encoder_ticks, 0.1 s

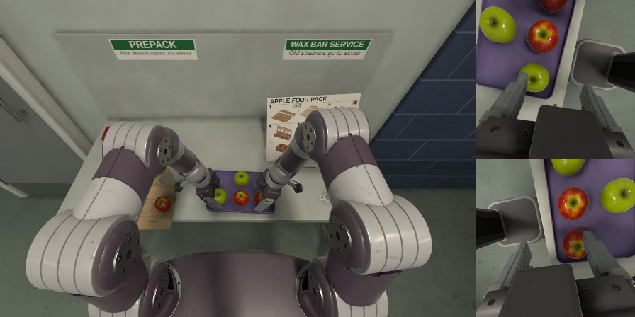R joints -7 18 52 92 52 25 -132, 383 -79 130, -1 33 -94, 100 -1 -1, 82. L joints -6 9 68 80 46 28 -125, 388 73 133, 1 -34 -94, -100 -1 0, 82. Torso joints 815. Base. Head 0 53. Camera 16 -5 863, 60 0 -80, 0 -100 0
1972,2256,2645,3092,2644,2329,544,82,1975,2152,2818,2957,2575,2370,624,82,815,0,0,2048,2049,2654

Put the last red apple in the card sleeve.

1969,2257,2644,3092,2643,2328,547,82,1978,2152,2819,2956,2575,2371,621,82,815,0,-33,2048,2048,2652
